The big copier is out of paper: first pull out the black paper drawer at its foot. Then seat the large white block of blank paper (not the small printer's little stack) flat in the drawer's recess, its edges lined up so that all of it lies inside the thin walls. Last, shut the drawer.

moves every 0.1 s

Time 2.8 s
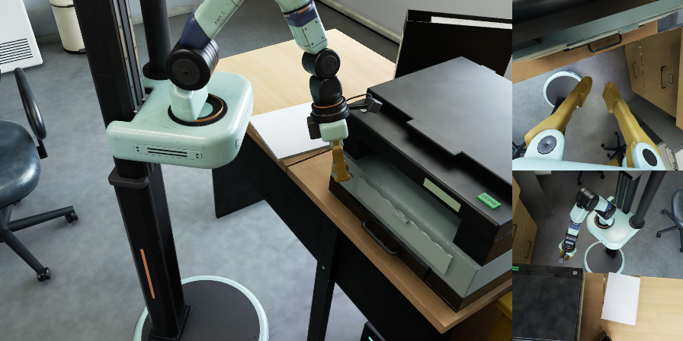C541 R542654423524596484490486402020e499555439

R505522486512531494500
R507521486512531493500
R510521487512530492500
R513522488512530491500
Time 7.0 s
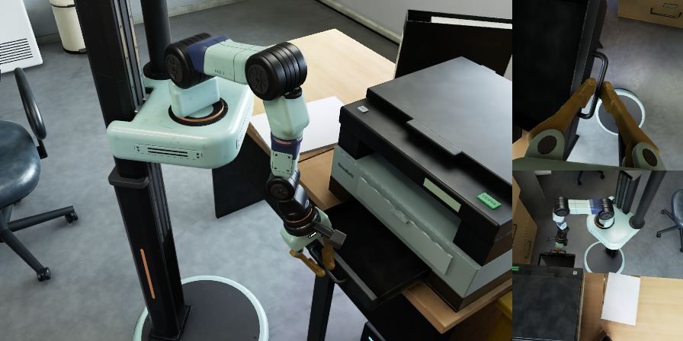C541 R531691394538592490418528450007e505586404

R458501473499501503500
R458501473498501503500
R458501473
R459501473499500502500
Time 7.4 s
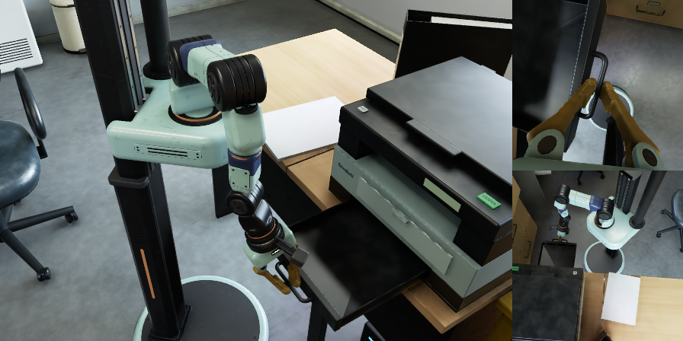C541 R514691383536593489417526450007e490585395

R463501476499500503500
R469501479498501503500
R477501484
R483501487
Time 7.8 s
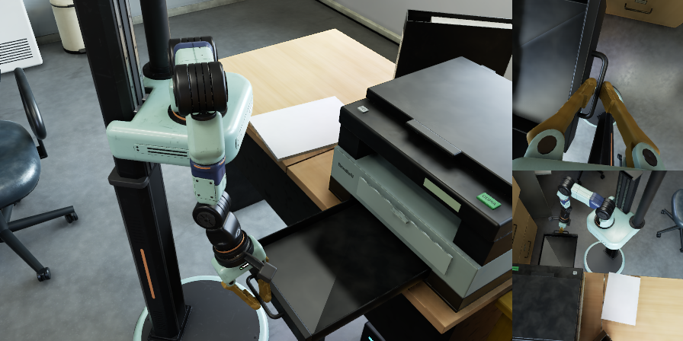C541 R501691376534593488417524450007e479586392

R486501489
R488502490499501501510
R491502492499501501507
R494502494500500501500
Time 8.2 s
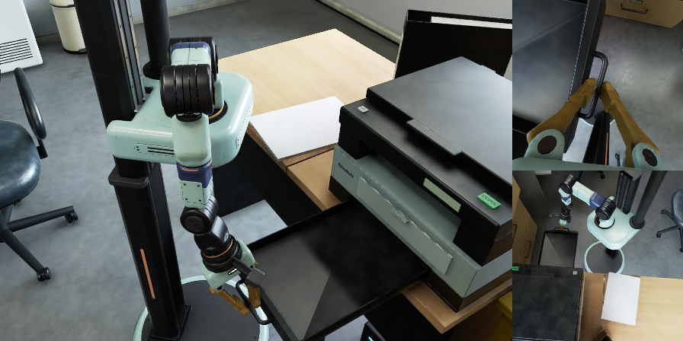C541 R496691373533593487417523450007e475586391

hold
R495502494
R497501496
hold
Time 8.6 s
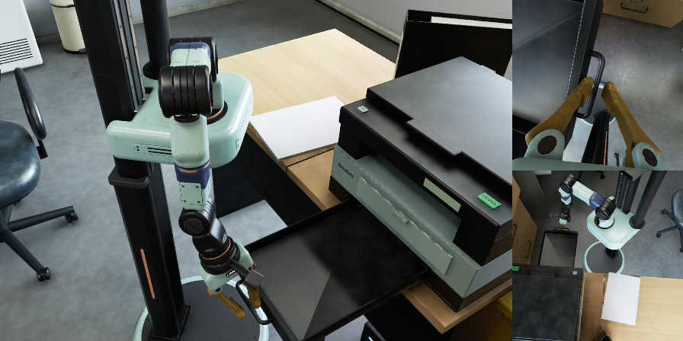C541 R496691373533594488417523449016e475586391

hold
hold
R497499497
R495495498
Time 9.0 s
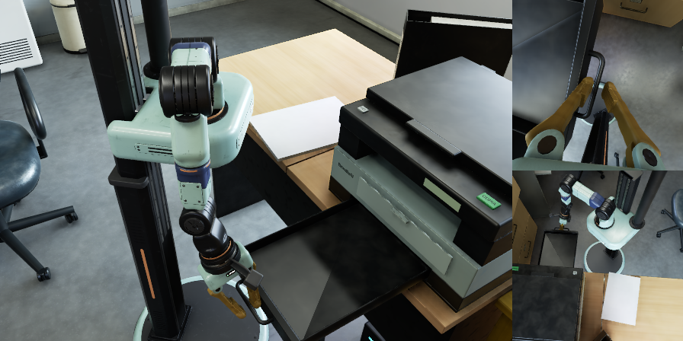C541 R496691373533594488417523449016e475586391

R494486499
R493476499
R495468501500499500500
R502466505500496501500
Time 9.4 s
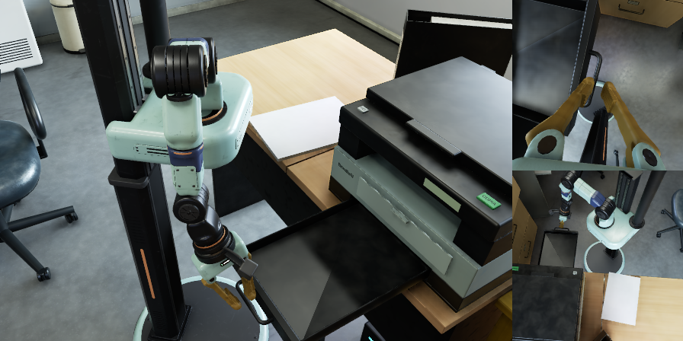C541 R493682373533594488417523449014e473578394

R512471515499484502500
R520479526498471502500
R521486531498465502497
R520489531497464502500
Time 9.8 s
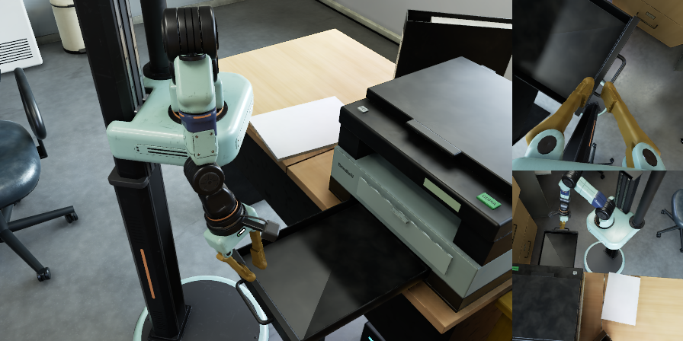C541 R500672382532595497438518424014e478568401

R518491530497465502500
R518492530497465501500
R517492530497465500497
R515492530497465500500
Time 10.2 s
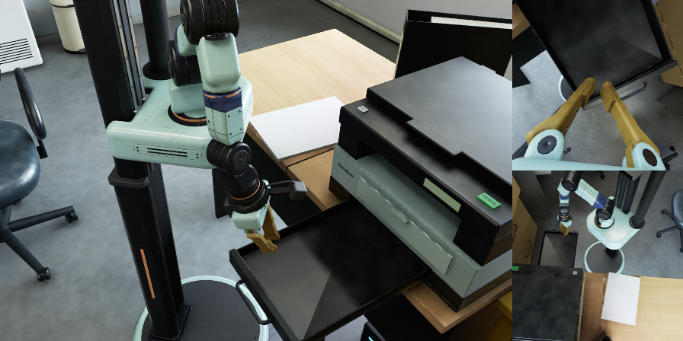C541 R507668394529595507484512402010e484564406

R514492529497465500500
R514492529497466499500
R513492529497466498500
R512492528497466497503
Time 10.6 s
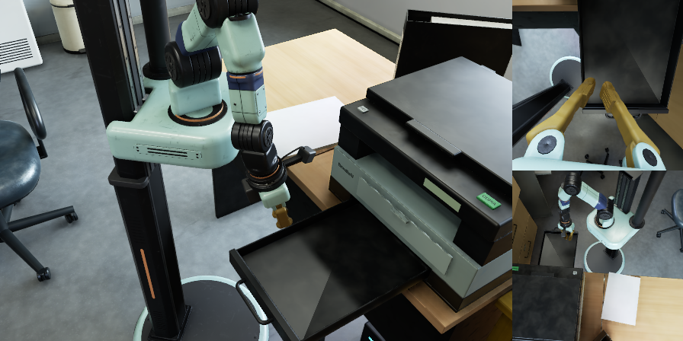C541 R513665407523596516534507406010e490560413

R511492528497466497500
R511492528497466497500
R511491528498466497500
R510491528498466496497
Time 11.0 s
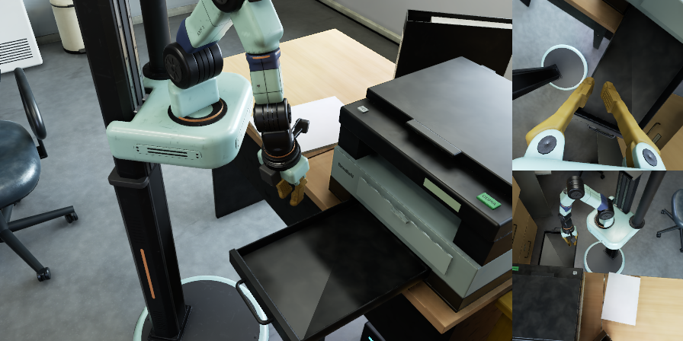C541 R517661419517596521575501434013e494557420

R509491528498466495500
R509491528498466495500
R509491528498466495500
R509491528498466494500
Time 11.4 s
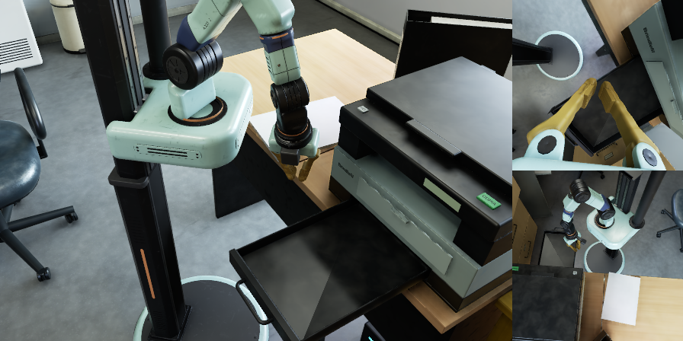C541 R521658431512596525598494479006e495555428

R509490529498466493500
R509490530498467493500
R509490530498467493500
R509490531498466492503
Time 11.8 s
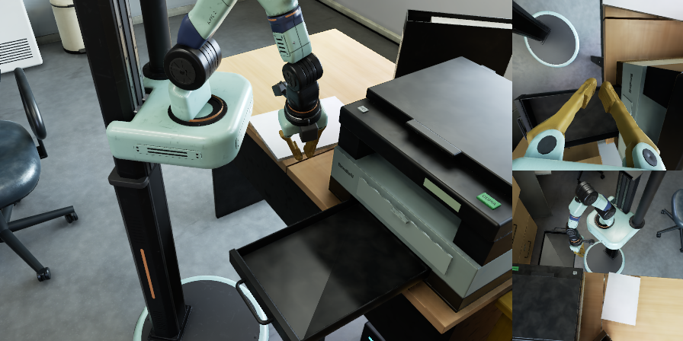C541 R524654443508596525595485529006e495553436

R510490533498466491503
R511489535499467491493
R512489538499467490500
R515490542499468488500
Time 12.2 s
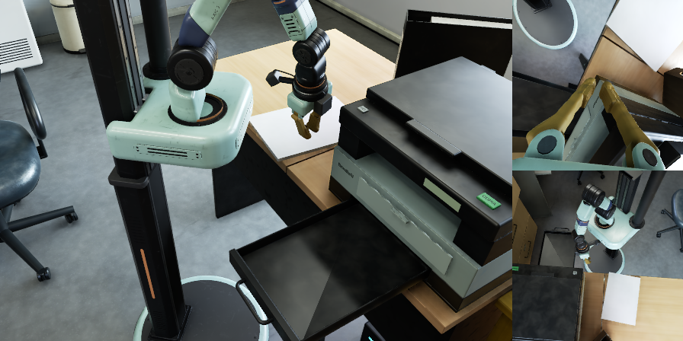C541 R528650458508596525567476571007e494552444

R517492549500470488500
R518495555501473488500
R518502559503480490500
R517509561504489493500
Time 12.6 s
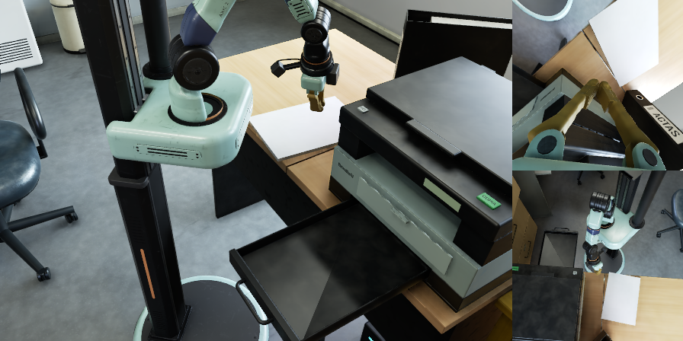C541 R535649480512595528530469590000e497554453

R516516561506499497500
R515521559508506499500
R513525553508511500500
R511526546507513500500
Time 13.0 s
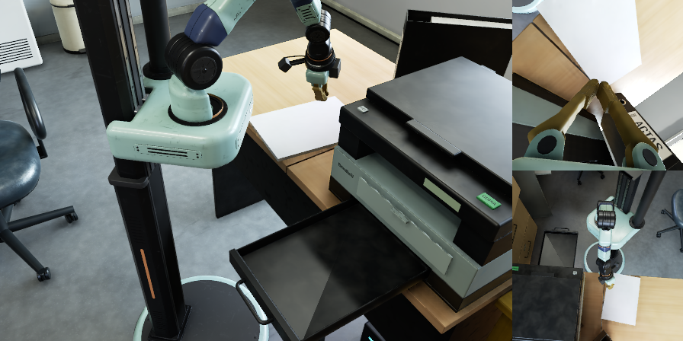C541 R541658504516592535533462586000e504564466

R507521530506510500500
R504513514
R503505504502502500500
R502501501
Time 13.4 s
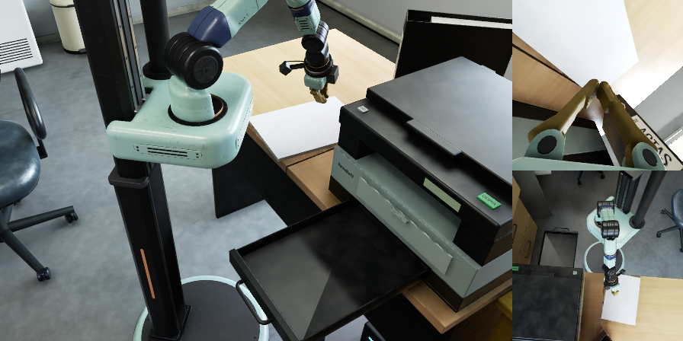C541 R542665513519591537540458581000e507570472

hold
hold
R501502500
R500508499e500508500
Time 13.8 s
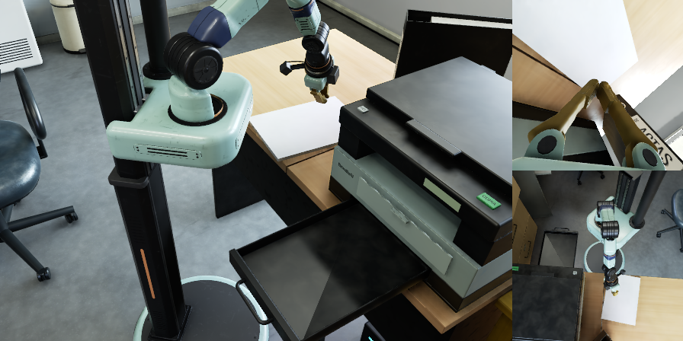C541 R543665513519591538541458581000e507571472

R500516499e500516500
R500523500e501522501
R500524500e501523501
R500524500e501523501
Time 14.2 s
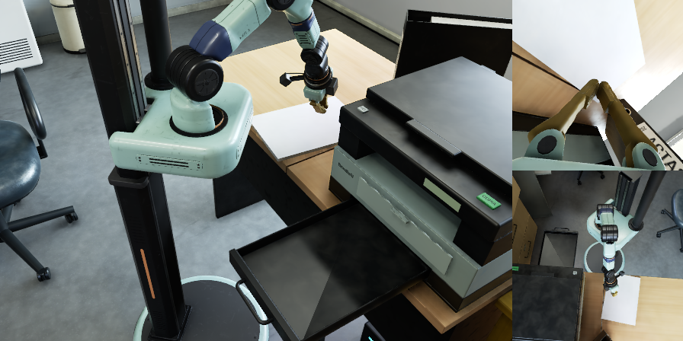C541 R543674513519591538541458581000e507579472

R500522500e500521500
R500519500e499520500
R500518500e499519499
R500514499e497516498
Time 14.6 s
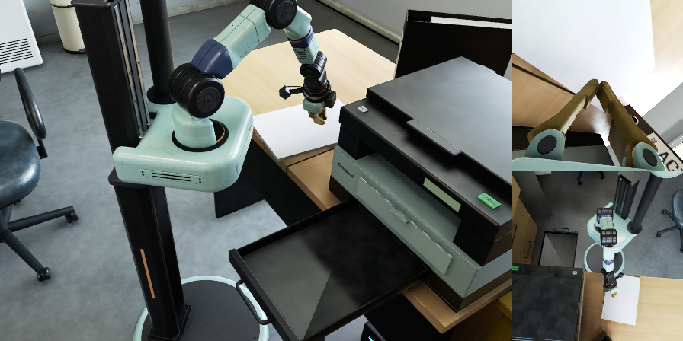C541 R543683513519591538541458581000e507588472

R500507499
hold
hold
hold
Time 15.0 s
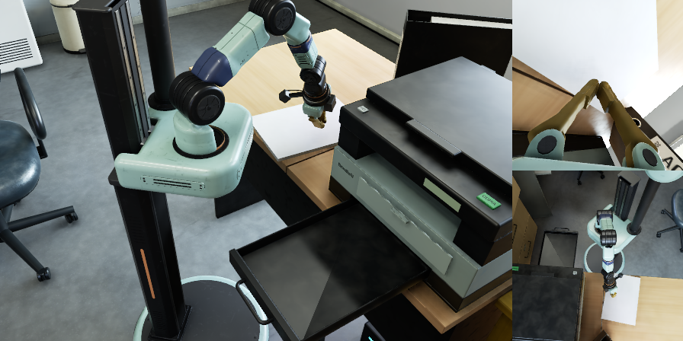C541 R543684512519591538541458581000e507590471

hold
R500505501
R501510501
R501515501
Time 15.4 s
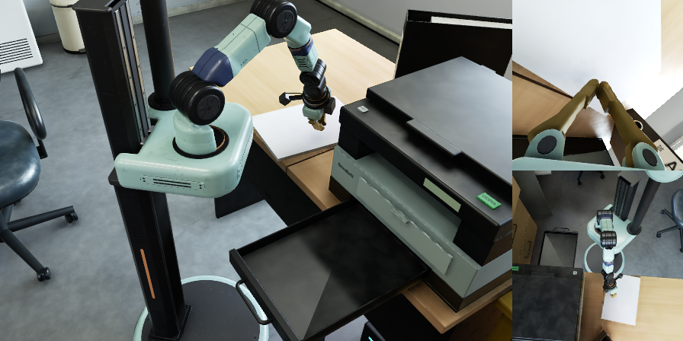C541 R543687513519591538541458581000e508592472

R501518501
R501517501
R501513500
R500509499
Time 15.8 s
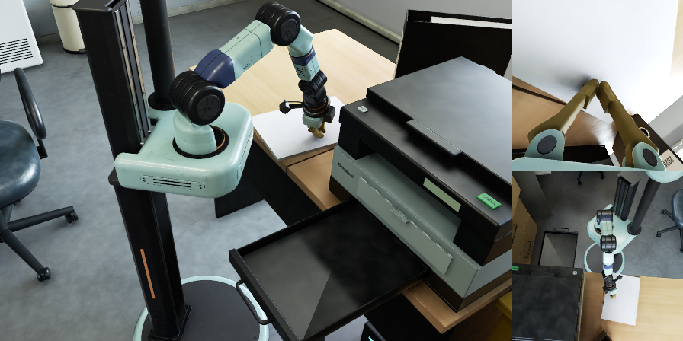C541 R543693513519590538541457581000e510597474

R499507500
R495507501499500502500
R488507503499499503500
R476508506500498505500
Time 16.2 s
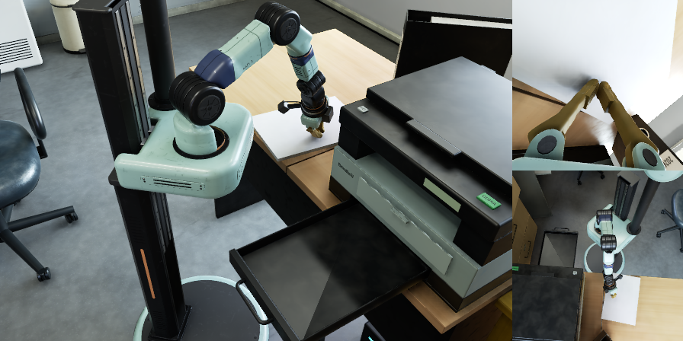C541 R541693513518591538541458581000e509597474

R466508509500498508500
R461508511500498509500
R459508512500497510500
R459508512501497510500
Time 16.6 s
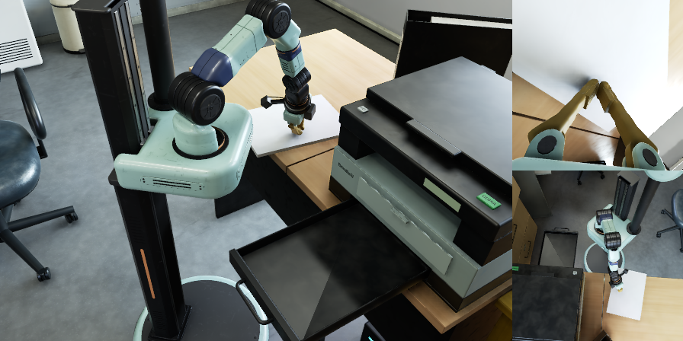C541 R526693517508592539542461582000e505594477

R459508512501497510500
R459508512501497510500
R459508512500498510500
R460508511500498510500
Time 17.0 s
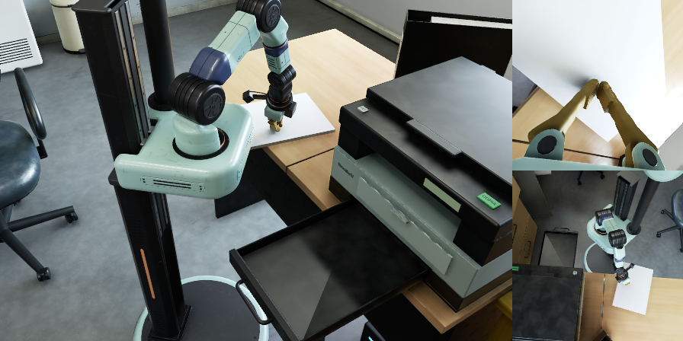C541 R511693521497592540544465583000e500593481

R462508511500498510500
R470508508500498508500
R478508506500498506500
R487508504500499504500
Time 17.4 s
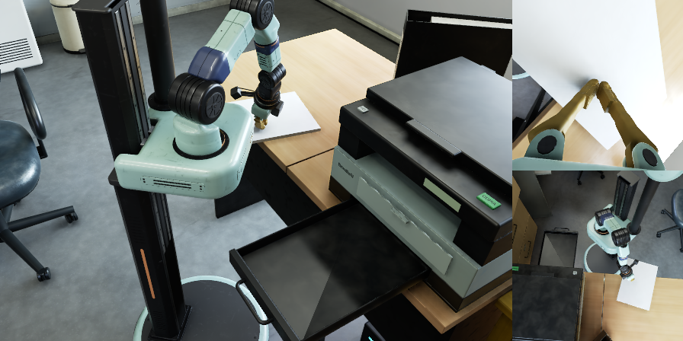C541 R502693523489591541545468584000e497593483

R492508503
hold
hold
R493508502
R491508501
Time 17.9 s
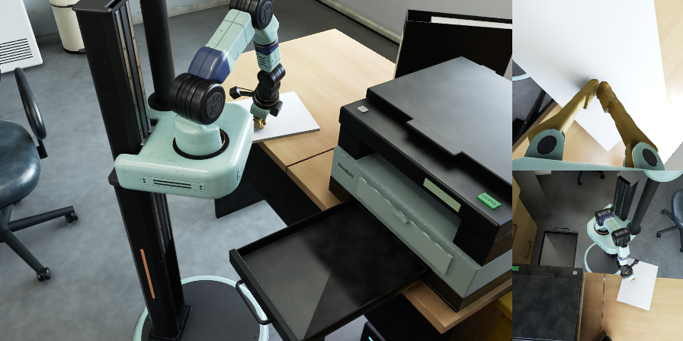C541 R501693523488591541545468583000e497593483

R488507500
R486505499
R488498499
R493489500
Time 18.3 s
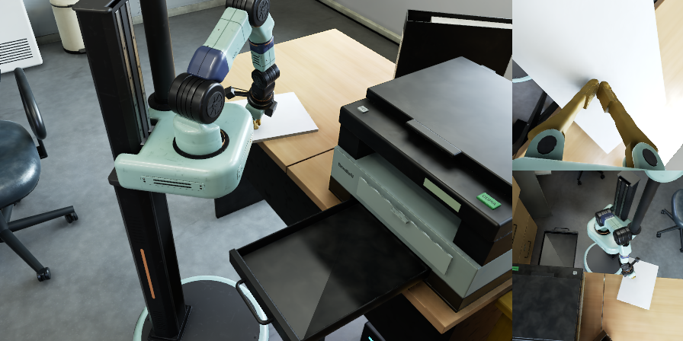C541 R497692523488591540545469584000e495591483

R497478499500498501500
R499474496501494501510
R499481489503483502507
R499491482505472504510
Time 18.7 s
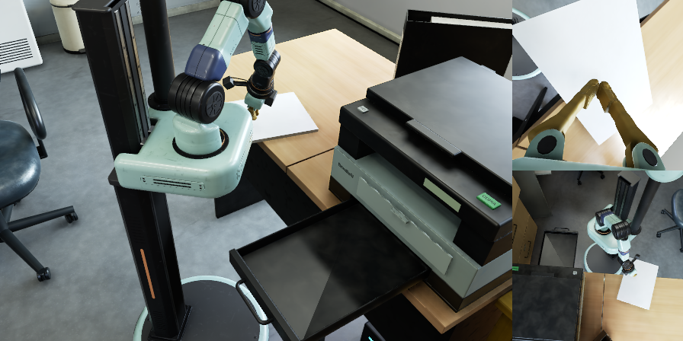C541 R496683521482590540535468588000e494585478

R499498476506466505500
R497501474507465505515
R496503474509466505500
R495505474511467506509
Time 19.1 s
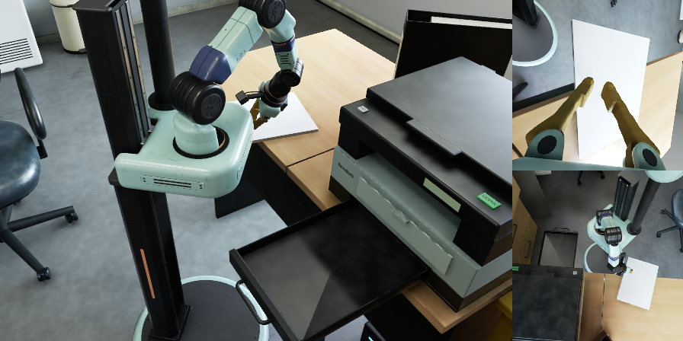C541 R495683511457583534492458591015e503589474

R494509475514469507500
R492512477517471508506
R489513480520474509500
R486514483523477510505
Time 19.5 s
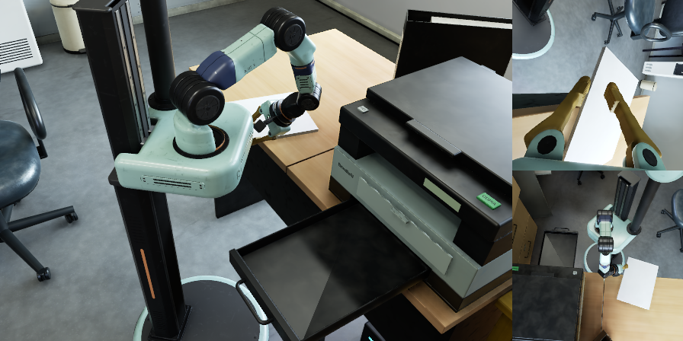C541 R492687501433568530464435567025e513601472

R481514485526483511500
R476512486527490512506
R473508488526501512500
R474506490523511513504
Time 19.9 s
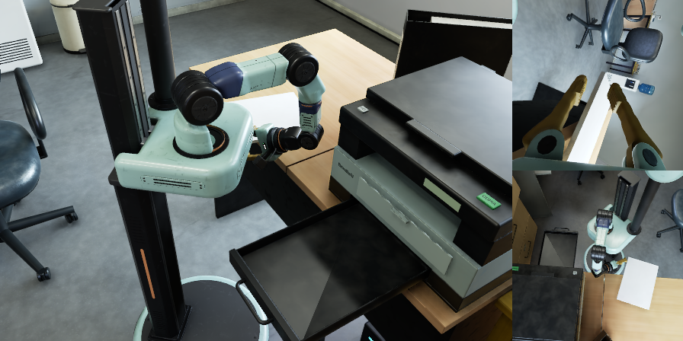C541 R482692495419541541470410531036e521618466

R486504495518522511500
R501502501514530507500
R517501506512533502500
R529501509510533499500
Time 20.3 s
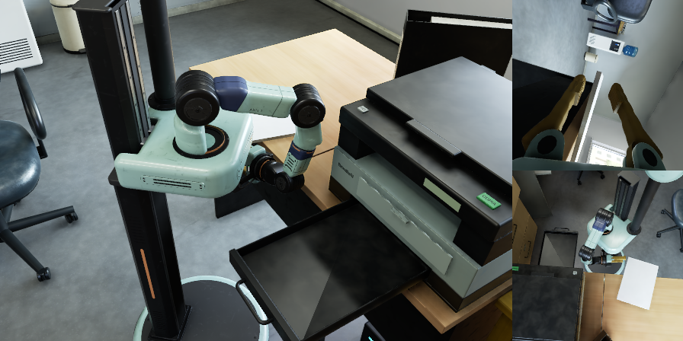C541 R482693495440519578490402516040e524632450

R535500512508532500500
R535500514506531502500
R524501513504522502500
R511503510502511502500
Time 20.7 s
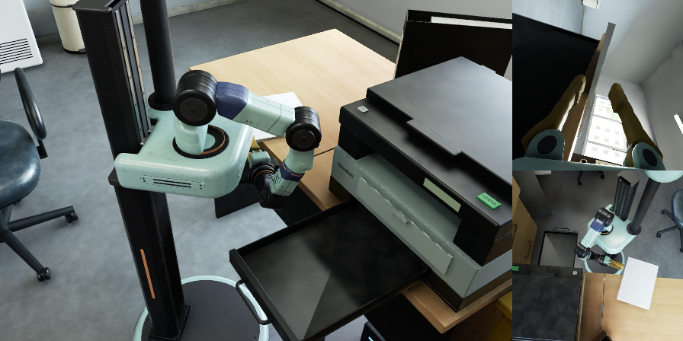C541 R495694500477510597497400509040e523639443

R503502506501504501500
hold
R500500500
hold
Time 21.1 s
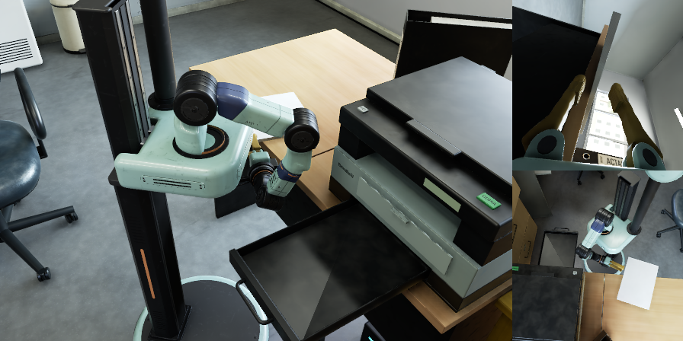C541 R496694502481508598498400508040e522640444

R499500501
R499500505
R499501510500501500500
R498502515
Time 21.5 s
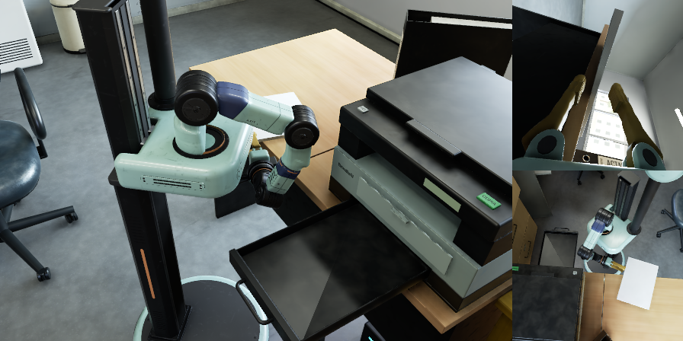C541 R495694505481508598498400508040e522641447

R497501518
R497501518
R497501516
R498501512
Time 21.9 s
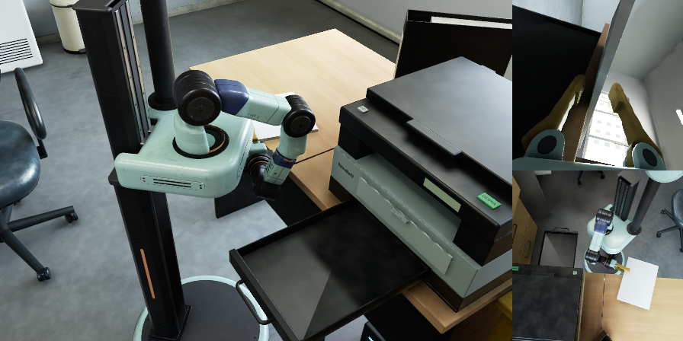C541 R494695512481509598498400508040e520641458

R499501508
R499501504
hold
hold
R500499500500500500460
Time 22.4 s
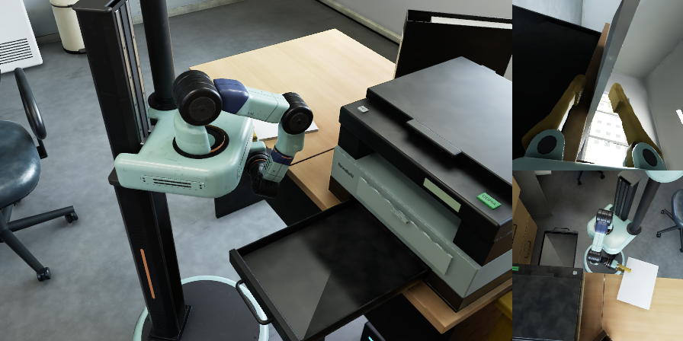C541 R494695514481509598498400508040e519641461

hold
R500500501
hold
hold
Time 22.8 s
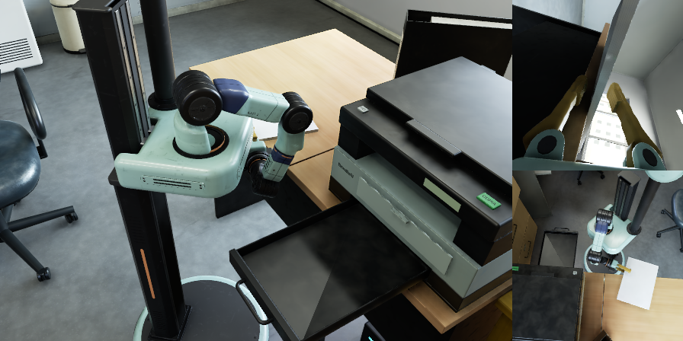C541 R494695514481509598498400508023e519641461

hold
hold
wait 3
R500498499
R500491499e500492500
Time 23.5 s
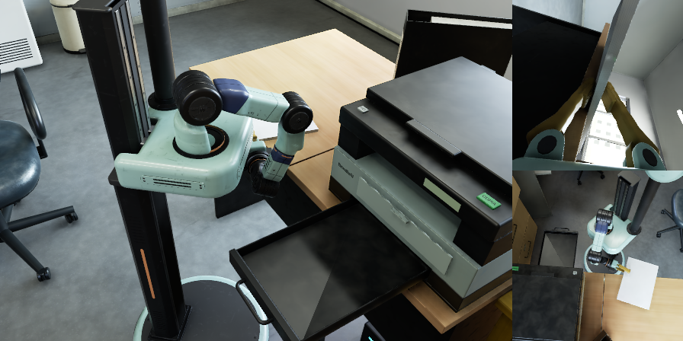C541 R494695514481509598498400509009e519641461

R500482500e500483500
R500475500e500477500
R500472499e501474500
R500473499e501475500
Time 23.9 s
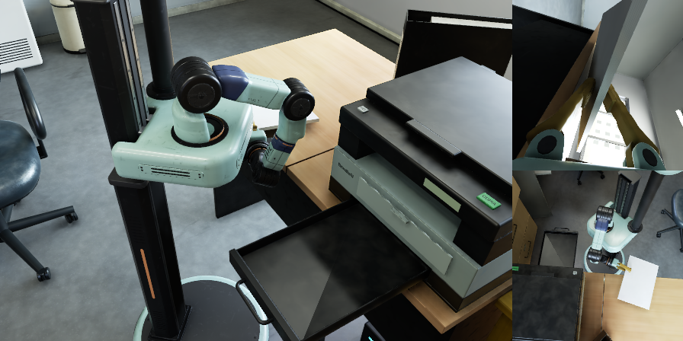C541 R494686514481509598498400509009e519631462

R500477499e500479500
R500484499e498486499
R500492500502500500500
hold
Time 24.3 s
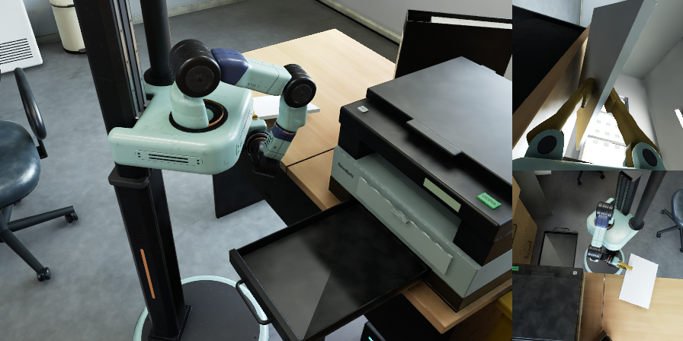C541 R494679514481509598498400509009e519625461

hold
hold
R500499499
R500497500
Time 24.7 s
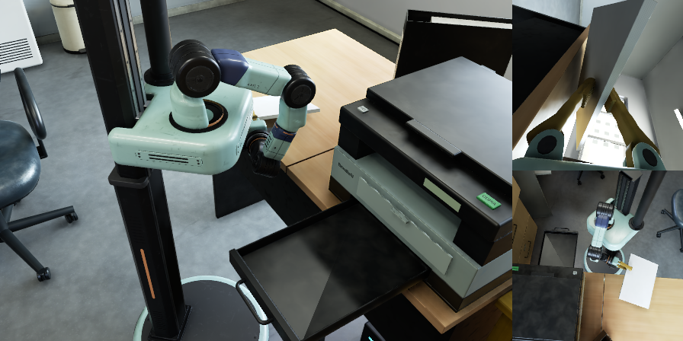C541 R494679514481509598498400509009e519625461

R502491502503500501500
R506483505505499501500
R512470510508498501500
R518456515511499501500
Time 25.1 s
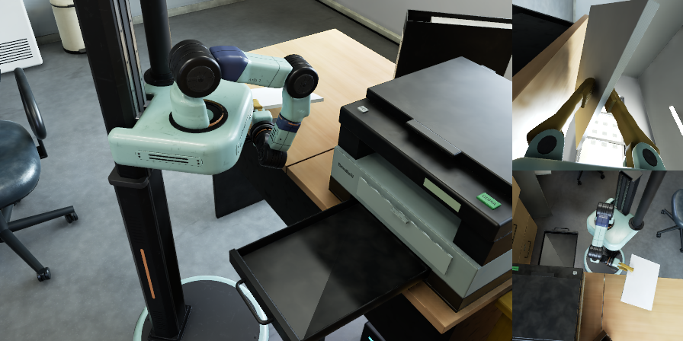C541 R498670518479502598500400503010e520620463

R522444517514500501500
R523437518515500500500
R525434517514502499500
R526433515514506497500
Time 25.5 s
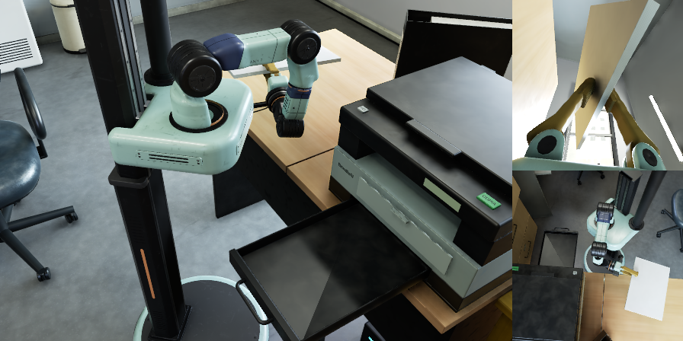C541 R508644526481486597500401486010e520604468

R528434512514510494500
R530436509513513492500
R534441503512519492500
R538448496510524493500
